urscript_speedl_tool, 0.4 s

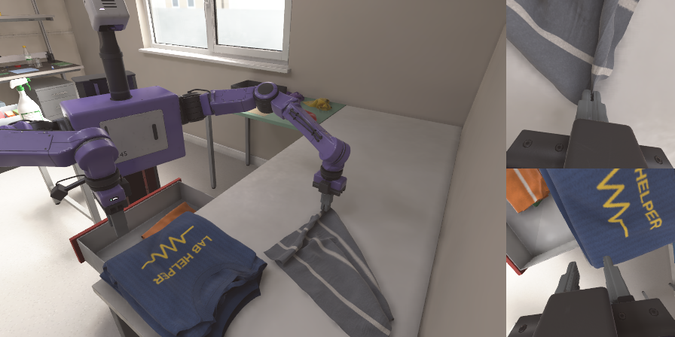R -331 474 531, 0 100 0, 66 0 -75, 39. L 251 597 768, 1 100 0, -78 1 63, 2. Base. Camera 1416, 0 50 86, 100 0 0

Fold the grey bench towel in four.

speedl(in_tool([0.000, 0.000, 0.000, 0.00, 0.00, 0.00]), a=5) # right
rq_move(150) # right
speedl(in_tool([-0.042, 0.118, -0.001, 0.00, -0.01, -0.15]), a=5) # left
rq_move(252) # left
set_base([0.000, 0.000, 0.000])
